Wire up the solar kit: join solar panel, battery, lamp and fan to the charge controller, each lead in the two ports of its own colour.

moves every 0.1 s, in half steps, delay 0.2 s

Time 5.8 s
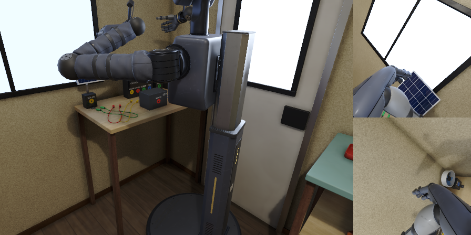C523 R479503631402514516520536591096t515488623i521606624m504606625r487607622l472604602e568550618 L426519545480531593598500521096t515512623i521394624m504394625r487393622l472396602e411541456

hold
Lm500502500
Li498500500m500519499r500511501l500502501
Li496500500m500544485r500542494l502524507
Li495500500m502555462r502563467l506554496
Lm502540457r503550448l507560468
Li498500500m502517470l505537455
Ll501510465
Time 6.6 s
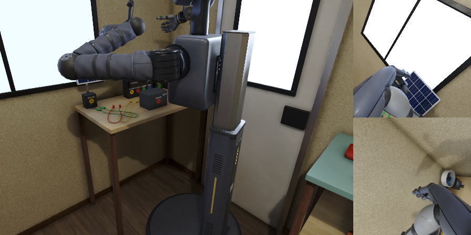C523 R479503631402514516520536591096t515488623i521606624m504606625r487607622l472604602e568550618 L426519545480531593598500521080t515512623i517394624m504440608r488439613l474424609e411541456

Lm500501494l500500486
Lm500500495r500499495l500499494
Rm500498500
Ri498500500m500481499r500489501l500498501 Lr500500498
Ri496500500m500456485r500458494l502476507 Lr500500499
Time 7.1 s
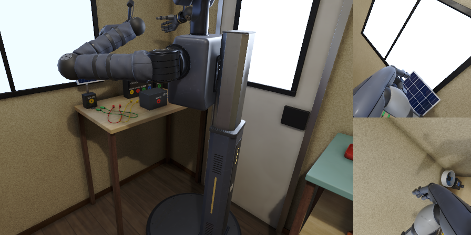C523 R479503631402514516520536591096t515488623i521606624m504606625r487607622l472604602e568550618 L426519545480531593598500521071t515512623i515395624m506457576r490460569l478461562e411541456

Ri495500500m502445462r502437467l506446496
Rm502460457r503450448l507440468
Ri498500500m502483470l505463455
Rr501497480l501490465
Rm500499494l500500486
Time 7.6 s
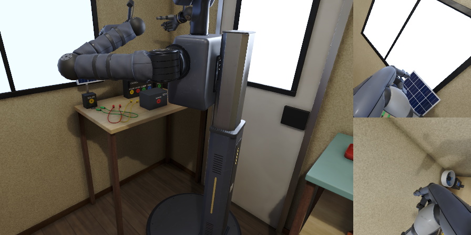C523 R479503631402514516520536591073t515488623i516604624m505547591r489542590l477549597e568550618 L426519545480531593598500521071t515512623i515394624m506457574r490460566l479461560e411541456

Rm500500495r500501495l500501494
R500496500 L500496500
R500486500e500486500 L500486500e500486500
R500472500e501472498 L500472500e500472500
R501458498e501458498 L501458498e501458498
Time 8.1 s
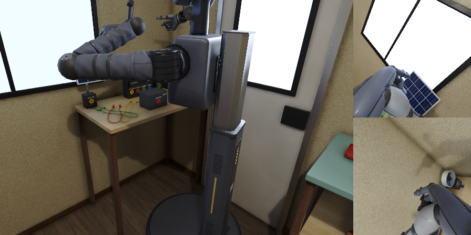C523 R479503631402514516520536591072t515488623i515606624m506543574r490540567l478539560e567550618 L426518545480531593598500521071t515512623i515394624m506457574r490460566l479461560e411541456

R501450498e499450502 L501450498e500452500
R501448498e495450504 L501448498e501452503
R500456500e496458502 L500456500e501460503
R500460500e497462501 L500460500e500462500
R498464499e500464500 L500464500e500464500
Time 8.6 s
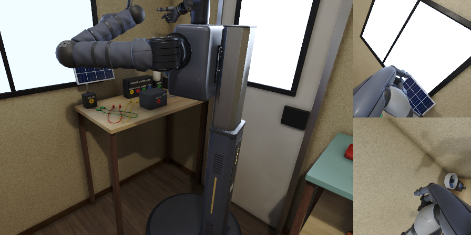C523 R479491631402514516520536591072t515488623i515606624m506543574r490540566l478539560e567539619 L426506545480531593598500521071t515512623i515394624m506457574r490460566l479461560e411530456

R498464499e500464500 L500464500e500464500
R500462500e500462500 L500462500e500464500
R500464500e501464498 L500464500e500464500
R500458500e500460500 L500460500e500458500
R501456498e500458500 L501458498e500458500
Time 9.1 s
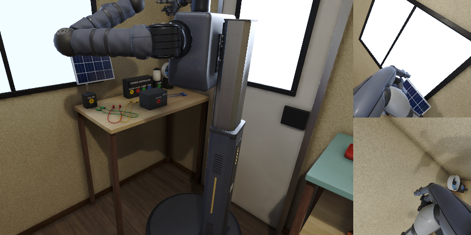C523 R479482631402514516520536591072t515488623i515606624m506543574r490540566l478539560e567529619 L426497545480531593598500521071t515512623i515394624m506457574r490460566l479461560e411520456

R501456498e500456500 L501456498e500456500
R501460498e503460499 L501458498e500458500
R500466500e504466498 L500466500e499464497
R500480500e507476497 L500480500e500474496
hold
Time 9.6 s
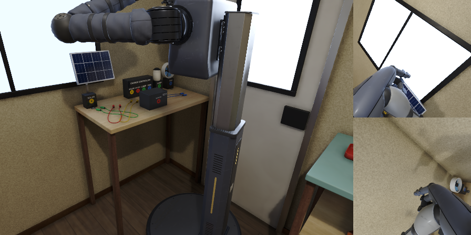C523 R479470631402514516520536591072t515488623i515606624m506543574r490540566l478539560e567518619 L426485545480531593598500521071t515512623i515394624m506457574r490460566l479461560e411509456

hold
hold
hold
hold
R499522502500498500500t500506502i500494502 L498520492498504496500
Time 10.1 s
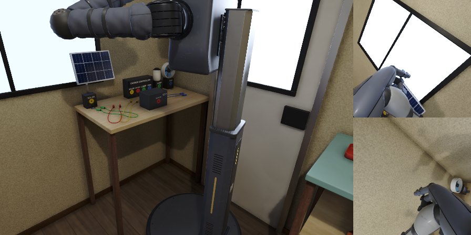C523 R479468631402514516520536591072t515488623i515606624m506543574r490540566l478539560e568515618 L426484545480531593598500521071t515512623i515394624m506457574r490460566l479461560e411506456

R495546504497494501500t500512501i500489501 L494546482496506491500
R488568516496492500500t500511501i500488501 L487568476494508487500
R482580529496490500500t500510499i500489496 L481582474492510486500e502550424
R479592534494490499500t500509494i500488488 L474594473489512487500
R481598531494490499500t500511488i501487483 L474598470489512487500
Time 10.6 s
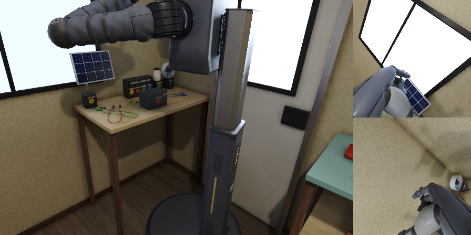C523 R478479633402514511515538591053t515499625i515593625m506543574r490540566l479539560e569524616 L425494541487536592598494517071t515512623i515394624m506457574r490460566l479461560e411513449

R488604521494490499500t501511484i501490487 L478598468488510488500
R495606509495490497500t501510488i501490494e519576446 L480598464487508490500e522532413
R501606494495490497500t501512493i501490499e526566441 L482598461486506492500e527522413
R509604482493490496500t500510497i500495499 L479596457488506493500e531518414
R516600470493490496500t501510499i501495500 L476592455487506494500e533510419
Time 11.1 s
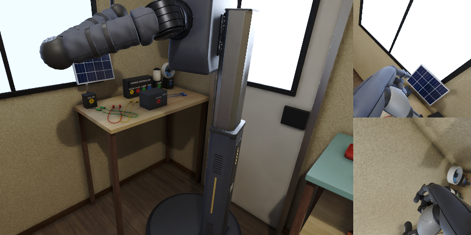C523 R474506638401516500507542590026t517517608i517573608m506543574r490540566l479539560e571547604 L419521533499546589598485509071t515512623i515394624m506457574r490460566l479461560e415525426

R522596464494490494500t500500499i501497499 L468590452487504499500e532502424
R528594458494490494500t500506497i502488495m500500498r500500498l500500498 L461588453486502501500
R531592453494490494500t500499500i500498500m500501500r499500500l501500500 L457586455486502501500
R536588452494490494500t500501501m500500501r500500501 L459588456486502503500
R540584449495490492500t501500500i500500501m500500501r500500501l500500501 L466590456485500505500
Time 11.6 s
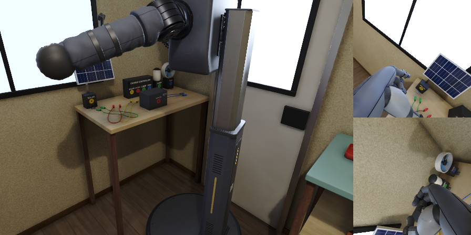C523 R479533629403520490501547588010t517528605i518562605m506543573r490540565l478539559e581561584 L411546521504556583598483507071t515512623i515394624m506457574r490460566l479461560e424527405

R544582447495490492500t501512496i502489495m500500498r500501498l500500498 L486590454484500507500
R547580446495490492500t500503499i500498499m500500499r500500499l500500499e562492418 L511590455485498510500e523510474
R550580448496490491500t500499502i499505502m500500501l500500501e562480421 L537584455486498512500
R553578448495490490500r500500501l500500501 L556576457484496514500
R554576449495490490500r500500501 L569572460483496516500
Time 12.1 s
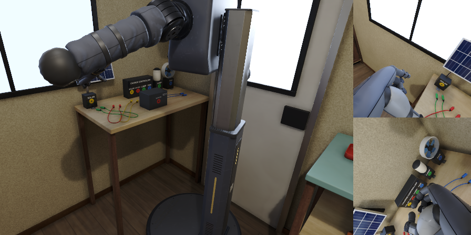C523 R491555615405526480496551586003t518533604i519559605m506544573r490540565l479539558e595565561 L407571508500567574599490509071t515512623i515394624m506457574r490460566l479461560e431529395

R556576450495490490500 L572566462483496516500
R556576450496490488500t500499500 L568562464485496517500
R559576449496490488500 L560558466485494517500
R560578452496490488500 L545552471488496516500e522536506
R559578454496490488500 L527544479490496513500
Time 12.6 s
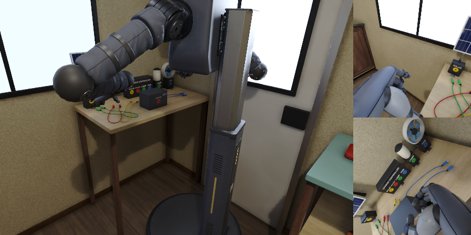C523 R504574602410533472494555583010t518529607i518565608m506543574r490540566l478539559e609556542 L423587498489576565599504512071t515512623i515394624m506457574r490460566l479461560e438538393

R556578454497490486500e517472452 L512526488493498508500
R555580456497492486500e502486447
R551582454497492486500e500488458
R547584454496490484500e505486473
R543586456496490484500
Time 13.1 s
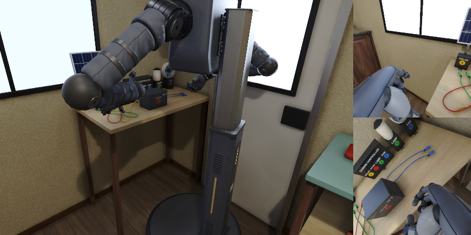C523 R521598588418543463494559581010t518529606i518565608m506543574r490540566l478539559e615548528 L429597493480579558598515514071t515512623i515394624m506457574r490460566l479461560e442544394

R539590456498490485500
R529592452498490485500e499502497
R520592451497492482500e495510501
R511592451497492482500e483522497
R504592451497492482500e478528498
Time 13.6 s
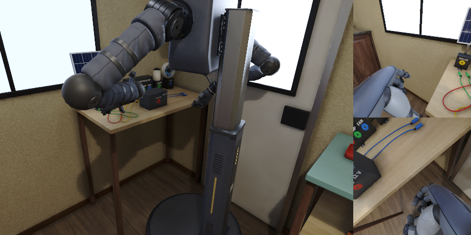C523 R532622575428552454495562578010t518529606i518565608m506543574r490540566l478539559e616546524 L429597493480579558598515514071t515512623i515394624m506457574r490460566l479461560e442544394

R495594450498490480500e478532510
R489594449498490480500e475534515
R483592450500490481500e468538514
R480590448499492478500e462542509
R476588448499492478500e457546513
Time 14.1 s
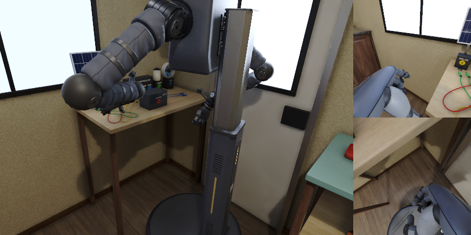C523 R532645563440561448499564577010t518529606i518565608m506543574r490540566l478539559e610553525 L429596493480579558598515514071t515512623i515394624m506457574r490460566l479461560e442544394

R471588447499490478500e452548518
R470588449499490478500e445548521
R467586450500490477500e438548521
R466586449500490477500e430548523
R466586449500490477500e423548526
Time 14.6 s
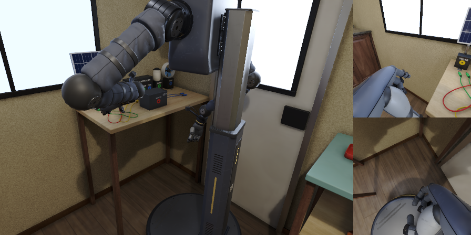C523 R525671548459571443505565576010t518529606i518565608m506543574r490540566l478539559e598565530 L429596493480579558598515514071t515512623i515394624m506457574r490460566l479461560e442544394

R471582452500492477500e417544529
R477576458499492478500e413538520
R487564467500492481500e422528504
R497550475501494487500e438520495
R502528485
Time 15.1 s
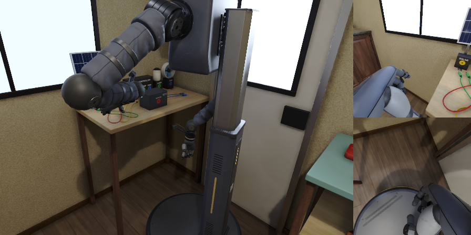C523 R518693535479577440512563577010t518529606i518565608m506543574r490540566l478539559e578577536 L429596493480579558598515514071t515512623i515394624m506457574r490460566l479461560e442544394

R501510494499500497500
hold
hold
hold
B500500494
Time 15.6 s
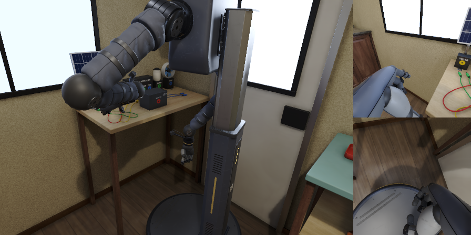C523 R518699532483578439513563577010t518529606i518565608m506543574r490540566l478539559e569580536 L429596493480579558598515514071t515512623i515394624m506457574r490460566l479461560e442544394

B500500484
B500500471
B500500460
L501500503 B500500450
B500500441
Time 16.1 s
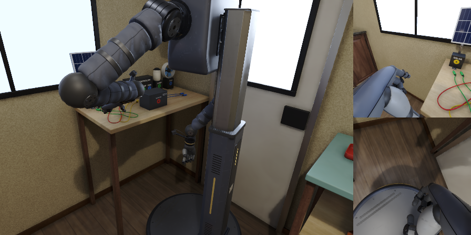C523 R521699533480578441518562576010t518529606i518565608m506543574r490540566l478539559e571580534 L430596499483579559599515508071t515512623i515394624m506457574r490460566l479461560e439544398

B500500433
R502500501 B500500427
B500500423
L501500502 B500500421
B500500420
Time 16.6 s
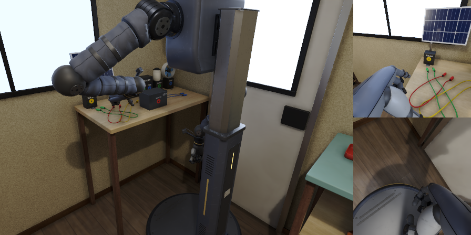C523 R532699535468578446533563571010t518529606i518565608m506543574r490540566l478539559e582580525 L436597521496579561598515488071t515512623i515394624m506457574r490460566l479461560e422544422

B500500420
B500500423
B500500428
B500500434
B500500442
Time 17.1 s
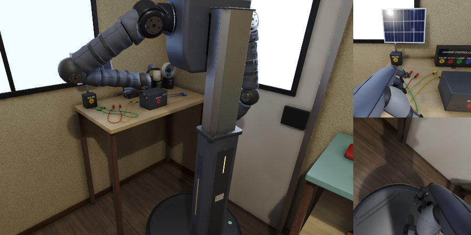C523 R548699534454578457552563558010t518529606i518565608m506543574r490540566l478539559e593580510 L452597548514579560590515460071t515512623i515394624m506457574r490460566l479461560e410544457

B500500451
L498500498 B500500461
B500500472
R498500500 B500500484
L498498499
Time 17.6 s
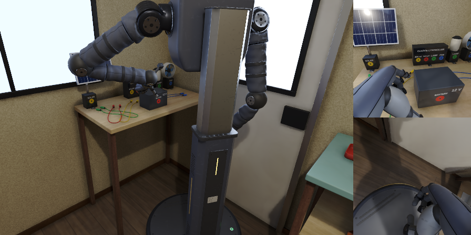C523 R558699530446578468563563546010t518529606i518565608m506543574r490540566l478539559e597580498 L467597564526579556580515442071t515512623i515394624m506457574r490460566l479461560e407544483

hold
L500500498
hold
hold
hold
E505500
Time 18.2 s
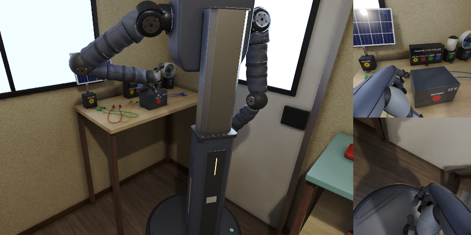C523 R559699530445578469564563545010t518529606i518565608m506543574r490540566l478539559e597580496 L469596566527579555579515440071t515512623i515394624m506457574r490460566l479461560e407544486

E525501
E557503
E590505
E616506
E626507
E620507
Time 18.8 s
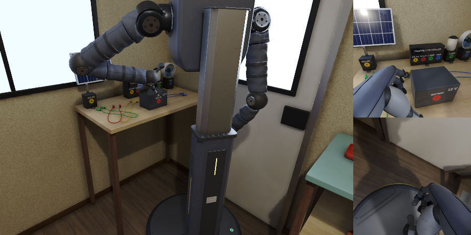C523 R559699530445578469564563545010t518529606i518565608m506543574r490540566l478539559e597580496 L469597566527579555579515440071t515512623i515394624m506457574r490460566l479461560e407544486

E597505
E562503
hold
hold
hold
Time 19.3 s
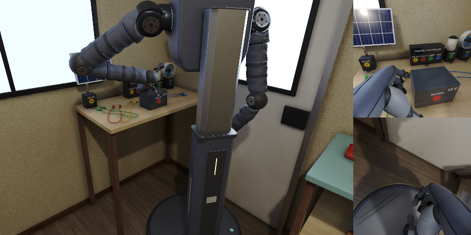C523 R559699530445578469564563545010t518529606i518565608m506543574r490540566l478539559e597580496 L469596566527579555579515440071t515512623i515394624m506457574r490460566l479461560e407544486

hold
hold
hold
L509494515495500504500
L519486533491500511500
L529478551485500517500
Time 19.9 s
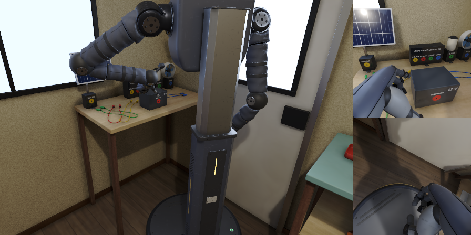C523 R559699530445578469564563545010t518529606i518565608m506543574r490540566l478539559e597580496 L469597566527579555579515440071t515512623i515394624m506457574r490460566l479461560e407544486

L535476562482500522500
L540474565482502522500
L537474561482502522500e551522596
L530478550485500517500e544512581
L523484535488500511500
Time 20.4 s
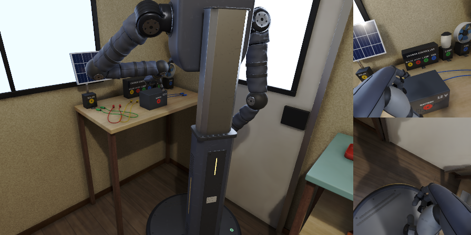C523 R559699530445578469564563545010t518529606i518565608m506543574r490540566l478539559e597580496 L476592578515588544576518438071t515512623i515394624m506457574r490460566l479461560e416553503

L510492518494500506500
hold
hold
hold
hold
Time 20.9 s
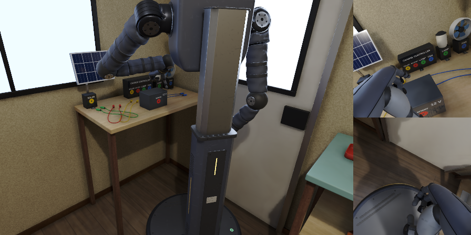C523 R559699530445578469564563545010t518529606i518565608m506543574r490540566l478539559e597580496 L480588586507593536574519436071t515512623i515394624m506457574r490460566l479461560e424554516

L502500501t500503499i500496498m500499505r500500501
Lt500511495i502486493m499489523r499501512l501502505
Lt500518490i504481489m498454540r497477541l499493529
Lt500519487i505481486m498423529r495435545l494460544
Lt503514488m499426507r498417524l488422523
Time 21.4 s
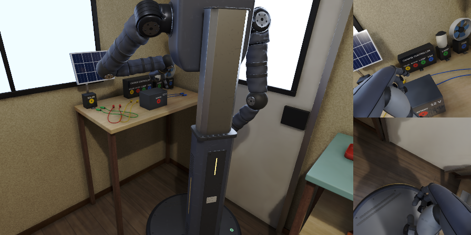C523 R559699530445578469564563545010t518529606i518565608m506543574r490540566l478539559e597580496 L480588586507593536574520436079t515516622i516390621m506455583r490461570l479461561e424554516

Lt500507493i502494494l492423493
Lt501503496r502474492l497458483
Lt497501499r501487493l501488489
L497500501t499496503i500505504m500504504r500500502l503504504
L490502508t499489509i500512510m500512510r500502503l502505505
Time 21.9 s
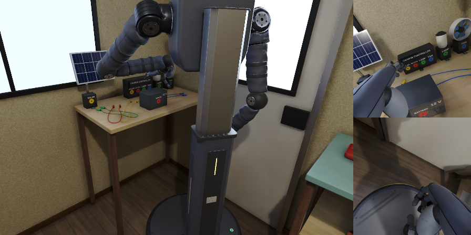C523 R559699530445578469564563545010t518529606i518565608m506543574r490540566l478539559e597580496 L480588586507593536574520436096t516536607i521370607m504370608r488376609l469379588e424554516

L479504518t500492507i500503501m500501500l501500500
L469512528t500483509i500510504m500505501r500504503l500501500
L462522531499500502500t500499500i500504503m500505503r500505504l500502502
L467538527i500500502m500503504l500502502
L477552518t500505497i500499501m500502503e495500492
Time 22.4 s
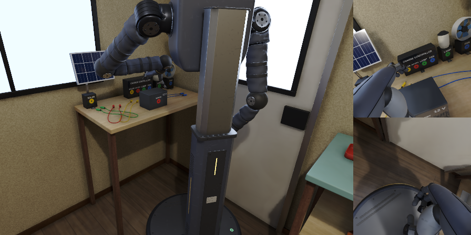C523 R559699530445578469564563545010t518529606i518565608m506543574r490540566l478539559e597580496 L476590589507593536574519436096t515525616i521379613m504376612r488377611l472382592e422553515

L488560509t500501500i500501501m500502502e503506492
L496558502t500499501e507512493
L501550498t500493504i500507503m500504501
L501538498t501475508i500515505m500508502
L502520501t501500500i500499500m500499500
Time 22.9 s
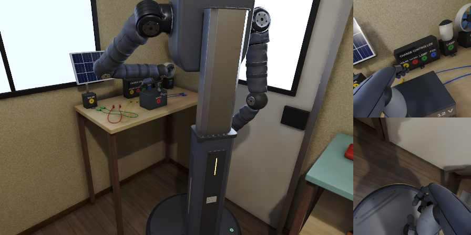C523 R559699530445578469564563545010t518529606i518565608m506543574r490540566l478539559e597580496 L471603594506593536574520436096t515525615i521382617m504381618r488381614l472384594e421554513

Lt500508497
Lt500514495i500491497
Lt500505497i500497498
Lt500499500i500505503m500504503r500504503l500504503
Lt500495502i500507504m500505503r500505503l500505504
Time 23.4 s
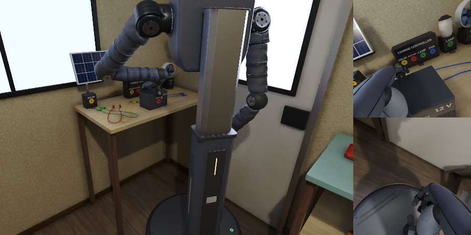C523 R559699530445578469564563545010t518529606i518565608m506543574r490540566l478539559e597580496 L471608594506593536574520436096t515523617i521383617m504382618r488381614l472385594e422555512

Lt500496503m500506504r500505503l500505504
Lt500497502i500506503m500506503r500505503l500503502
L501502498i500505503m500505503r500505503l500503502
Lt500498501m500505503r500505503
Lt500498502i500502501m500505502r500505502
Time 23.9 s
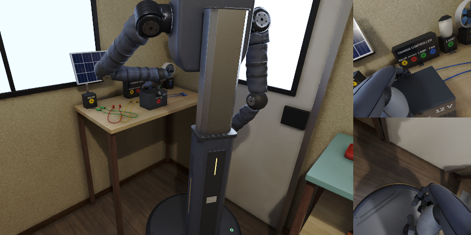C523 R559699530445578469564563545010t518529606i518565608m506543574r490540566l478539559e597580496 L471608594506593536574520436096t515520619i521389621m504388623r488387618l472390598e422555512

Lt500496503i500500499m500506501r500505501
Lt500495503m500505500r499500500
Lt500492503m500505500r500499500
Lt500489503i500502501m500502500r500504501l499505503
Lt500491503r500502501
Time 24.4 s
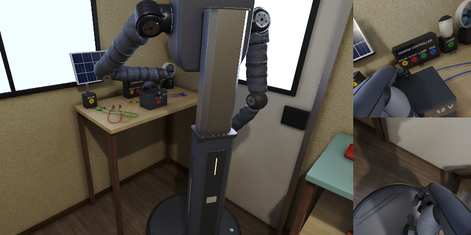C523 R559699530445578469564563545010t518529606i518565608m506543574r490540566l478539559e597580496 L470608594506593536574521436096t515517621i521392622m504396625r488393621l473391599e422555512

Lt500493502i500503501r500502501
L504496498m500503501
L506488499i500501501r500503501
L507478500500504496500
L513470498502510497500t499493502i500502501m500504500r500503501
L524478499501520498500t500493502i500503501m501505500r500503501
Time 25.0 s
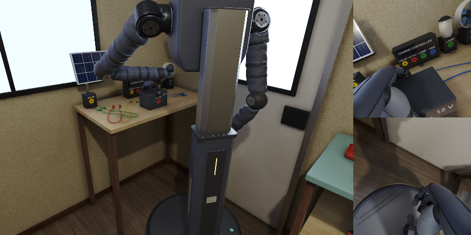C523 R559699530445578469564563545010t518529606i518565608m506543574r490540566l478539559e597580496 L471606594506593536573520435096t515512623i521392623m504396626r488393621l472394601e422555512

L536490499500528500500t500491502i500507502m501511500l499502501
L542498498500528500500t501490502i500506502m502510500r501502500l499502501e492488505
L538504495498524499500i500505502m501510501r501502501l500502501e494490506
L533506497499520497500t500496501m502511501r501502500l500502501
L525506497t500497501i500502501m502514502
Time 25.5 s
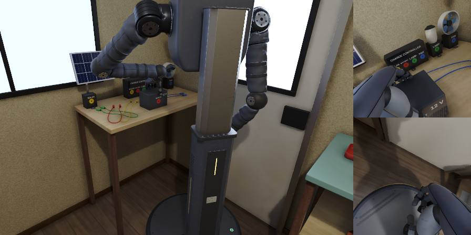C523 R559699530445578469564562545010t518529606i518565608m506543574r490540566l478539559e597580496 L476602594512593535560521423088t515499626i521400626m502392624r487392621l473403606e419552512

L512508496497506498500m501511501r500502501
Lt500497500i500502500m501510501r500503501
Lt500496500i500502500m501511501
L500500500500500500500t500496500i500502500r500502501
Lt500496500m500510501r500502501
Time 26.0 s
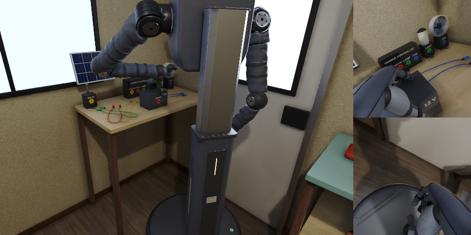C523 R559699530445578469564563545010t518529606i518565608m506543574r490540566l478539559e597580496 L479602594515593534554521419078t515494627i521405627m504397624r488394622l473404607e419551513

Lt500495500i500499500m500508501
Lt500495500i500499500l500501500
Lt500495500m500507501
Lt500495500i500501500m500507500
L500502500t500501500i500497499m500503500r500498499l499495498
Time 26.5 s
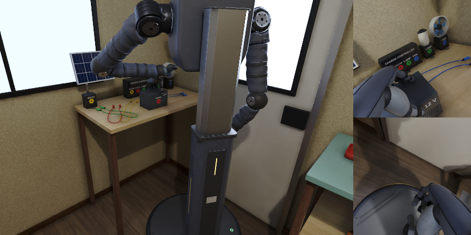C523 R559699530445578469564563545010t518529606i518565608m506543574r490540566l478539559e597580496 L479602594514593535554522419068t515488627i521408628m504403625r488396623l473407608e419551513

L500500500t499518497i500485495m500491497r500492496l498486493
L497498501t501533491i500478491m500484495r500487493l498479487
L494494501t498532489i501479490m500480493r500490494l500483490
L493494500r500493496
L489494498t499508496i500494497r500497498l500495496
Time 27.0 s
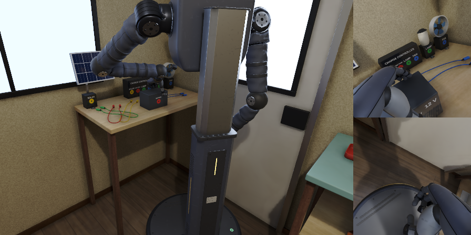C523 R559699530445578469564563545010t518529606i518565608m506543574r490540566l478539559e597580496 L479602594515593534554521419094t515504624i521395624m504395623r488388619l473397603e418551513

L488496500500498500500l499496497
L486498500500494500500t501501500
L481502500498488499500
L477504500498482499500
L479514499498478499500
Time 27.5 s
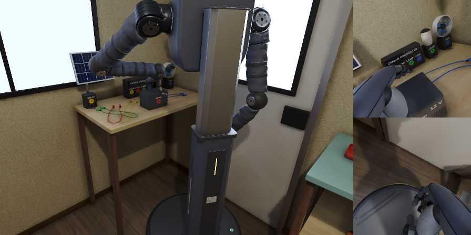C523 R559699530445578469564563545010t518529606i518565608m506543574r490540566l478539559e597580496 L476600594514593534556521420096t514524616i521382617m504382618r487381614l472385594e417550512

L484524499498476499500
L490530501498480499500
L496532500500488500500e516514505
L500528500500494500500
L500522500
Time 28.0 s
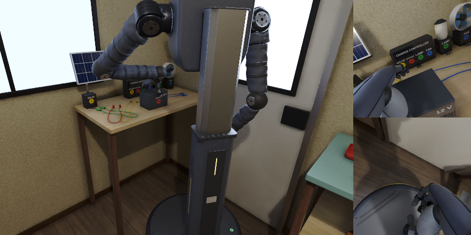C523 R559699530445578469564563545010t518529606i518565608m506543574r490540566l478539559e597580496 L471606594509593535571519432096t515524616i521382617m504382618r487381614l472384594e420554511

L501514498
L501506498
hold
hold
Lt500497502i500505503m500504503r500505503
Lt501495503
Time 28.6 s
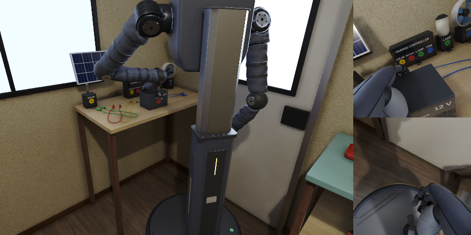C523 R559699530445578469564563545010t518529606i518565608m506543574r490540566l478539559e597580496 L471610594508593535572519433096t515524616i521382617m504382618r487381614l472383593e422555512

Li500505503m500504503r500505503
Li500504503m500504503r500499500
Li500499500m500504503
Lt500499500m500505503r500499499
Lt500503498m500506503
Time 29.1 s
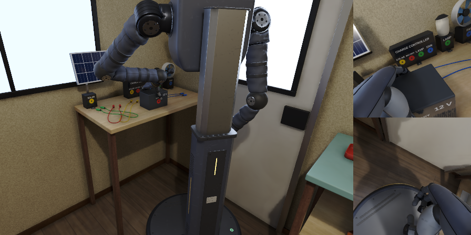C523 R559699530445578469564563545010t518529606i518565608m506543574r490540566l478539559e597580496 L471610594508593535572520433096t516519619i521386620m504388622r488385617l472383593e422555512

Lm500506502
Lm500505501
Lt500499500i500504502m500501500
Lt500493503i500507503m500502501
Lt500492503i500507503
hold
